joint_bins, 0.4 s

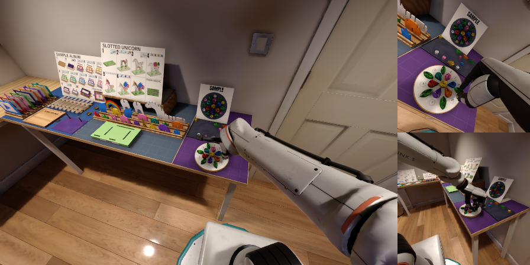R joints -29 -23 140 -43 40 44, 443 157 62, 0 1 -100, 100 -3 0, 2, tips 21 48 177, 23 81 178, 9 62 99, -14 58 87, -30 57 79. Torso joints 324. Camera 19 177 611, 68 17 -71, 25 -97 0

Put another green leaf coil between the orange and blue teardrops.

124 130 128 117 133 145 0 128 128 128 128 128 128 128 128 128 128 128 128 128 128 128 128
